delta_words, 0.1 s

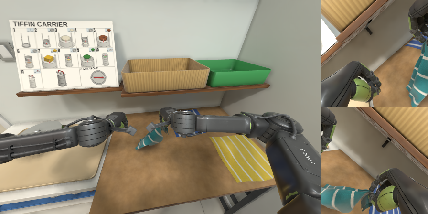R 16 376 400, -8 94 32, -26 -33 91, 0, tips 18 40 122, 23 56 123, 3 45 124, -10 43 56, -22 42 51. L -175 378 369, -1 94 33, -1 33 -94, 0, tips 15 -40 124, 24 -50 125, 6 -51 125, -10 -40 66, -22 -39 60. Base. Head -9 34. Camera 1319, 0 57 82, 100 0 0

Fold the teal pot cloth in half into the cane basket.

R up 1t498509497i499498499m502493496r500500500l501499501 L near 1 tipaway 0t500498500i500501500m500502500r500499500l500500500 B500500500
